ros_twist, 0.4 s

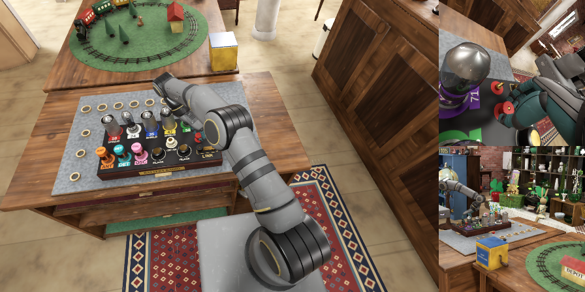R 492 153 86, 2 0 -100, -73 -69 -1, 22, tips 13 20 105, 18 55 106, 3 55 105. Base. Head -9 56. Camera 10 149 724, 55 -8 -83, -15 -99 0

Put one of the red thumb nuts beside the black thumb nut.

twist: {linear: {x: 0.001, y: 0.001, z: 0.000}, angular: {x: 0.00, y: 0.00, z: 1.15}}
gripper: {position: 0.033}
thumb: {thumb_x: 0.000, thumb_y: -0.011, thumb_z: 0.000}
index: {index_x: 0.001, index_y: 0.020, index_z: 0.001}
middle: {middle_x: 0.000, middle_y: 0.016, middle_z: 0.000}
cmd_vel: {linear: {x: 0.000, y: 0.000}, angular: {z: 0.000}}
head: {pan: 0.00, tilt: 0.00}
